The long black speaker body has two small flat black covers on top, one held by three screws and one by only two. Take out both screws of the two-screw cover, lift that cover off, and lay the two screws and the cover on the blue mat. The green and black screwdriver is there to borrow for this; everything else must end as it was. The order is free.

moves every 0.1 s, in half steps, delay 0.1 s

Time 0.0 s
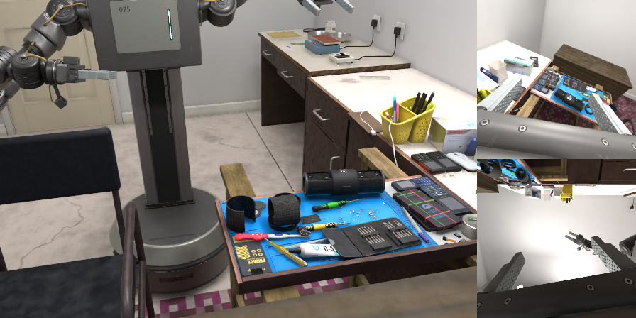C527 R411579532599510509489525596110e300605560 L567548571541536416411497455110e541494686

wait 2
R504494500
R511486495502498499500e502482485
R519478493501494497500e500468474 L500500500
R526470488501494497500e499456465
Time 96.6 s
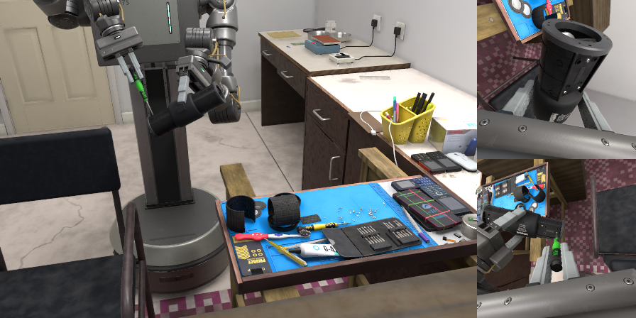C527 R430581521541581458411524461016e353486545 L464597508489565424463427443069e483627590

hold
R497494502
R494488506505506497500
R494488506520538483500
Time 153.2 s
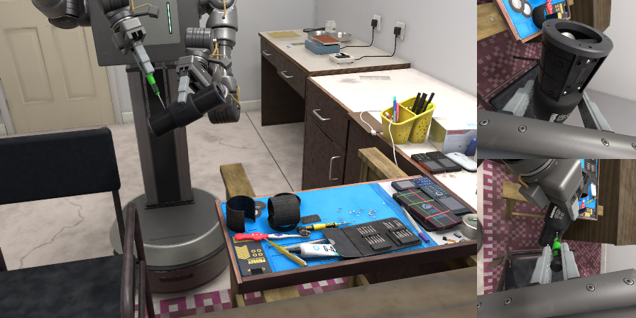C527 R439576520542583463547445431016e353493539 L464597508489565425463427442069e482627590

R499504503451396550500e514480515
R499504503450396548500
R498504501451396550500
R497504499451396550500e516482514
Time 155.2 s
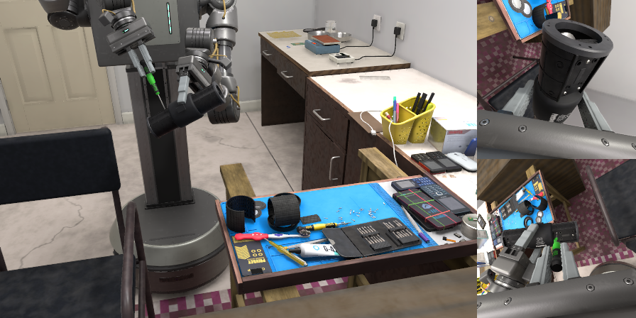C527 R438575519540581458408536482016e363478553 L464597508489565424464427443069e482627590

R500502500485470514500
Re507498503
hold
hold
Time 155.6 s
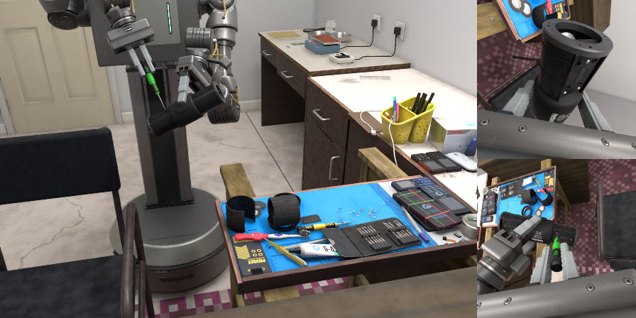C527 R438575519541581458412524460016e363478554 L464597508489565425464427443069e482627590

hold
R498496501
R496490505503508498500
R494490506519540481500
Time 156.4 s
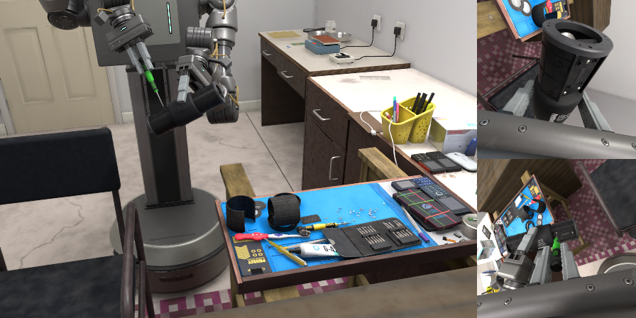C527 R437574519539582458414548514016e362477554 L463597509488564425464426443069e481627590

R498500504548602453500
R498500504549602450500e495510489
R498502504549604450500
R500500504549602450500
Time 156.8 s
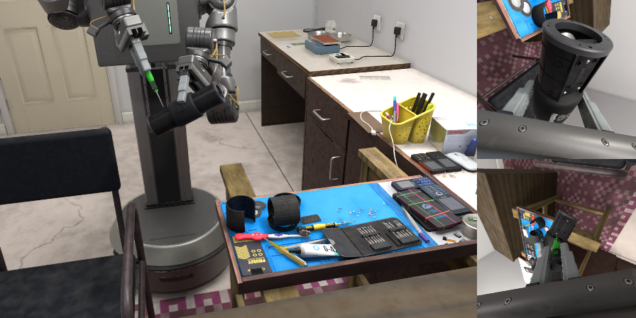C527 R437574520537583459465554577016e361479552 L463597509488564425464426443069e481627590

R500500504548602453500
R502500503548602453500e492512488
R501500502548604453500
R502500503547602451500
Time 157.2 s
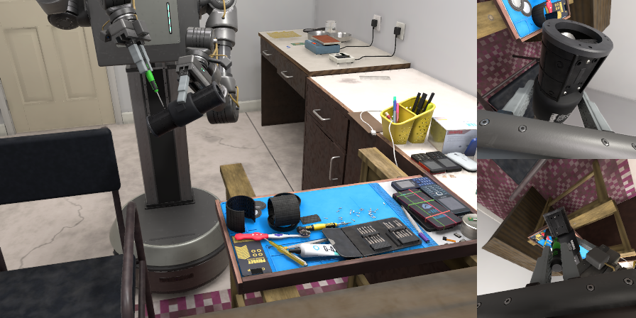C527 R437575520537585461539524589016e359482549 L463597509488565425464426443069e481627590

R502500503549602450500e486516485
R502500503549602450500
R502498503550602452500
R502498503548602453500e486516485
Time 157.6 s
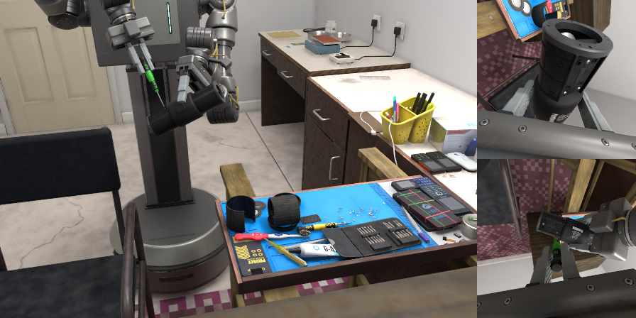C527 R437575521539585464588478542016e357485546 L463597509488565425464426443069e481627590

R503498501548602453500
R503498501547602451500e490514488
R503498498549602450500
R502496499547602451500
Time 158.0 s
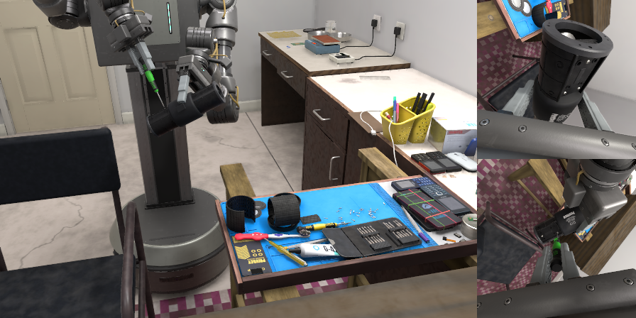C527 R438574521541584464579447468016e354488543 L463597509488564425464426443069e481627590

R502498499550602452500e494514490
R502498499550602452500
R501500497550602452500
R501500497550604452500e500512493
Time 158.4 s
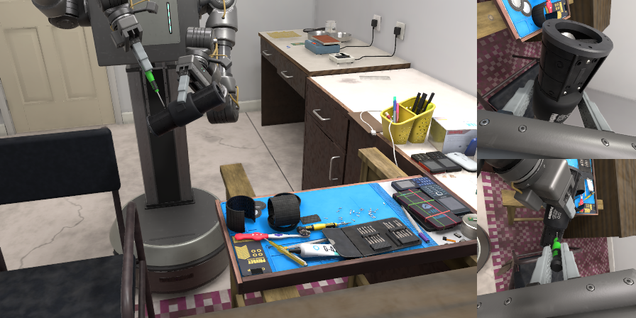C527 R438574520543582462518452414016e353491541 L463597509488565425464426443069e481627590

R500498496547602451500
R499498498547602451500
R497498499545596455500e502506496
R499500498530564469500
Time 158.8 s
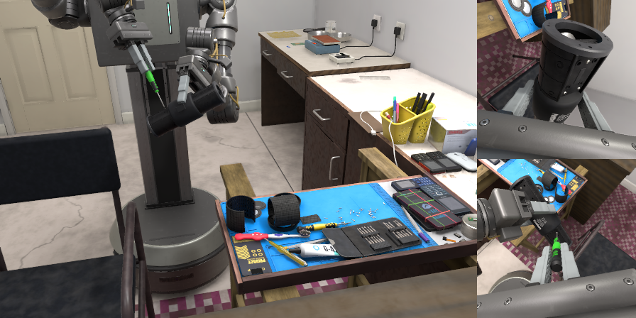C527 R438574520543581460445488417016e353494539 L463597509488565425464426443069e481627590

R499500498513528487500
hold
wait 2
R503500501
R503502498
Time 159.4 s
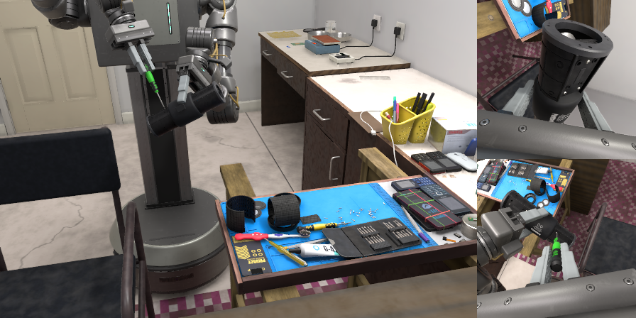C527 R438574519542581459429501430016e353494539 L463597509488565425464426443069e481627590

R502504499
hold
hold
R501500502
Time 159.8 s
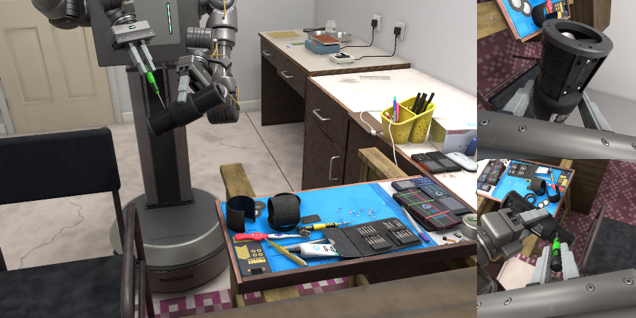C527 R438575519542581459429501430016e353495539 L463597508488565425464427443069e481627590

R501500502
R498502501
R499500503
R501500502
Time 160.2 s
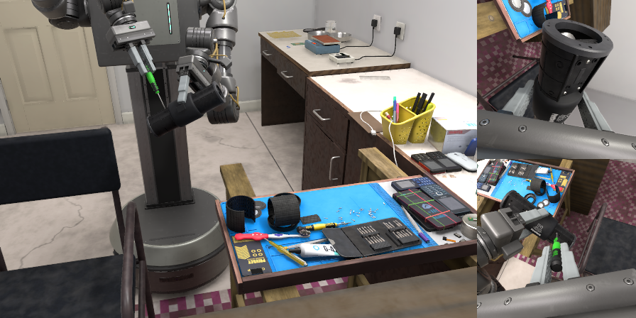C527 R438575519542581459429501430016e353495539 L464597509488565425464427443069e481627590

R501500502
R498502501
R500502500
R501502497
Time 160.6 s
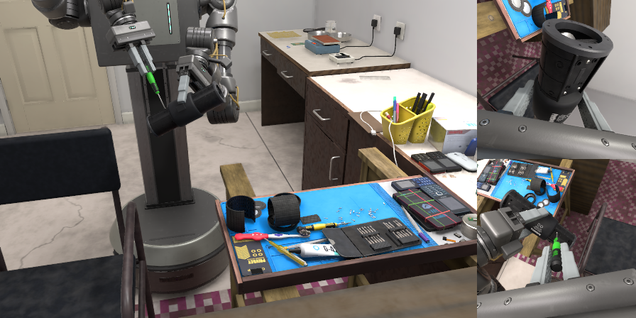C527 R438575519542581459429501430016e354495539 L463597509488565425464426443069e481627590

hold
hold
hold
R503502501480462517500
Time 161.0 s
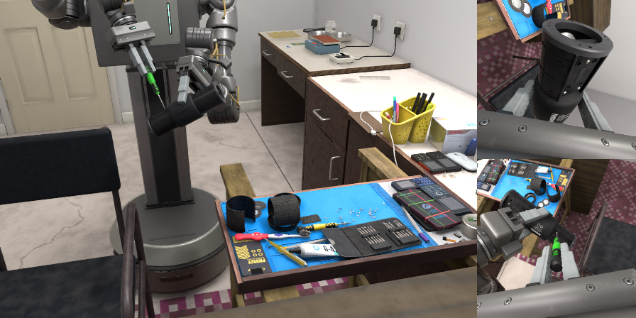C527 R439575519542581459429501430016e353495538 L464597508489565425464427443069e482627590

R503502501463424535500e500492504
R504502502452400547500
R502502503450396548500
R503502505450396548500e505488508
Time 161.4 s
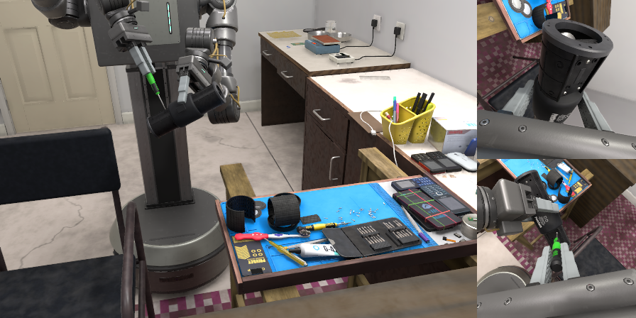C527 R439575519543581461474470408016e353494539 L464597508489565425464427443069e482627590

R502502503450398548500
R500502504451398550500
R500504504451396550500e509486511
R499504503452396547500
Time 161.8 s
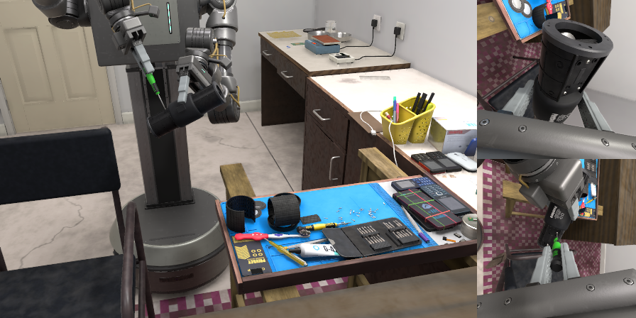C527 R439575520542583463548445432016e354492541 L464597508489565425464427443069e482627590

R499504503452398547500
R498502501450396548500e513482513
R498502501451398550500
R498504501451396550500
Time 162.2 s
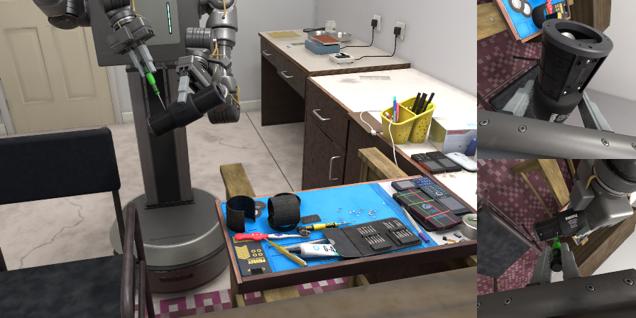C527 R438576520540584464590457500016e356488543 L464597508489565425464427443069e482627590

R498504501451396550500e517484515
R497502499453398549500
R497502499453398549500
R497502499451398550500e518482517
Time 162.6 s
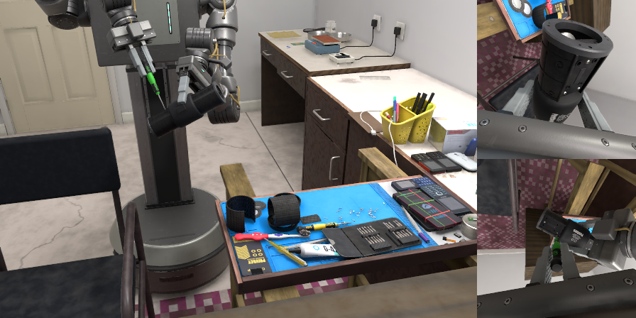C527 R438576520538585463573497568016e359485546 L464597508489565425463427443069e482627590

R499502498451398550500
R498502497451396550500e515482516
R498502497451396550500
R498500497451396550500
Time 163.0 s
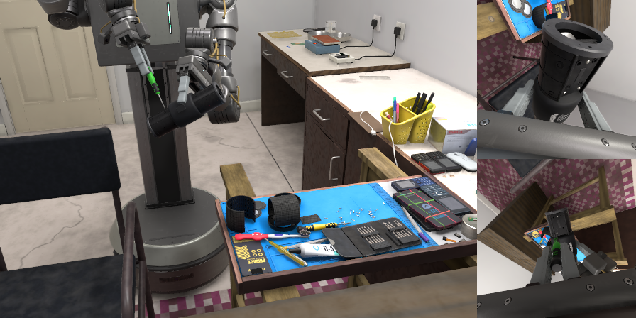C527 R438576519537584460507540591016e361481549 L464597508489565425464427443069e482627590

R501500497453400549500e514488515
R502500499451398550500
R503500498450396551500
R503500498451396550500e501500502
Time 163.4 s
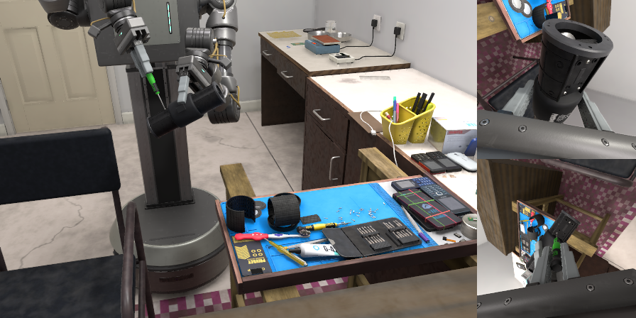C527 R438576519538582458437556554016e363479552 L464597508489565425464427443069e482627590

R502500499451398550500e493506493
R502500499450398548500
R503500501454404546500
R503500501470436531500
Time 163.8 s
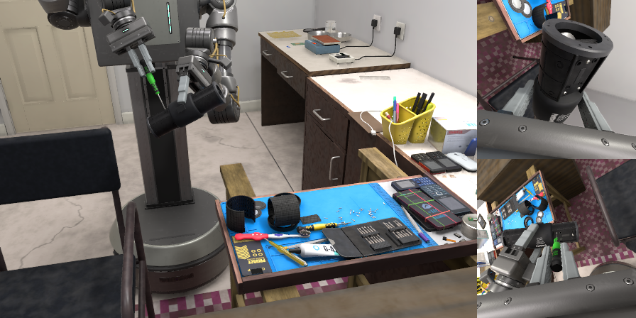C527 R438575519540581458408536481016e362479552 L464597508489565425464427443069e482627590

hold
R502502499497494502500
hold
hold
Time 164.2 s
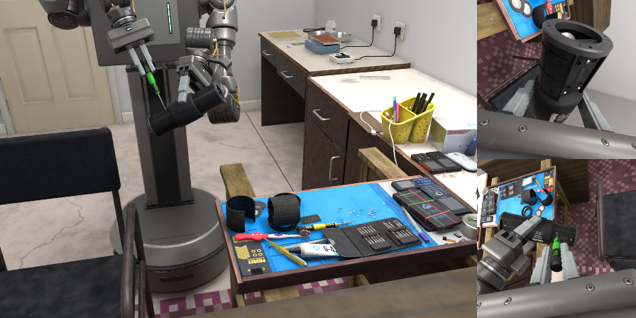C527 R438575519541581458412524460016e362479552 L464597508489565425464427443069e482627590

R498496504
R496490505502508496500
R494490506519540481500e498492508
R493494504537574465500e499498503
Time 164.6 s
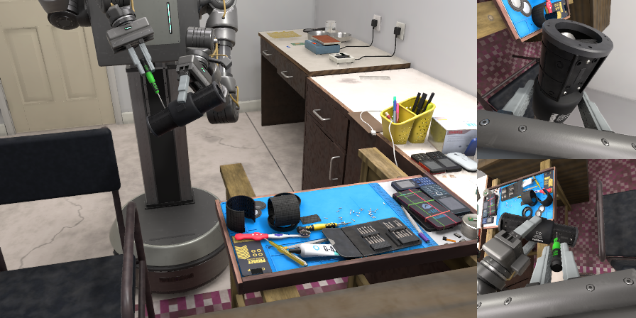C527 R438574519541581458411526464016e361478552 L463597509488564424464426443069e481627590

R497498502546596454500
R498500501548602453500
R497502502550604452500
R497502502547602451500e496508490
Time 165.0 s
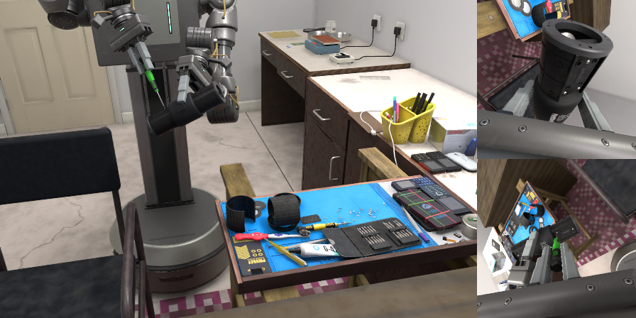C527 R437574519538582458422553533016e361479552 L463597509488564425464426443069e481627590

R498500504547602451500
R500500504547602451500
R500500504549602450500e492512488
R499502503550602452500
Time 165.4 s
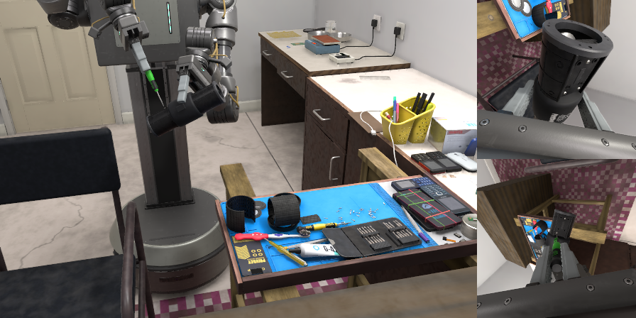C527 R437574520537584459483549585016e360481550 L463597509488564425464426443069e481627590

R499500503550602452500
R500500504548602453500e490514488
R502500503547602451500
R502500503547602451500
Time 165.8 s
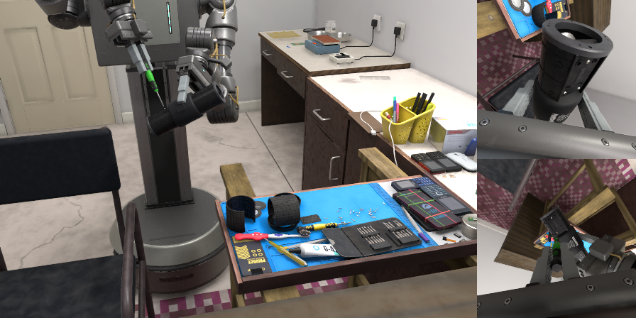C527 R437574520537585462556512582016e358484547 L463597509488565425464426443069e481627590

R502498503547602451500e487516487
R501498502548600453500
R504498502550602452500
R504498502550602452500e490514488
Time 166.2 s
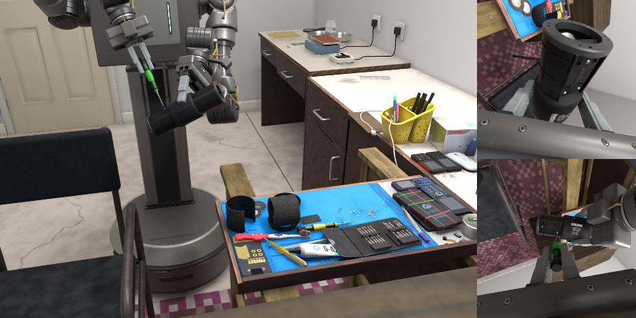C527 R437574521539585464592468524016e355487544 L463597509488565425464426443069e481627590

R504498500548602453500
R503498501547602451500
R502498499547602451500e491516489
R501498497547600451500
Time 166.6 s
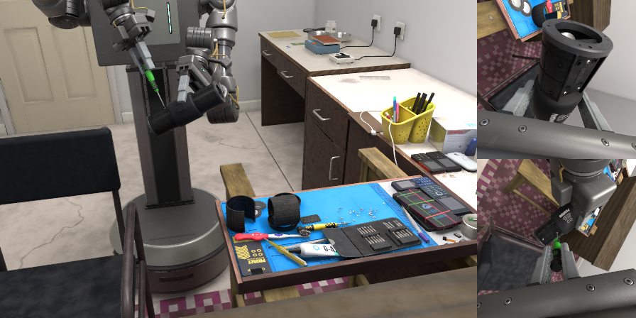C527 R438574521542583463567445450016e353491541 L463597509488564425464426443069e481627590

R501498497550602452500
R501498497550602452500e497512492
R501498497550602452500
R501498497549602450500
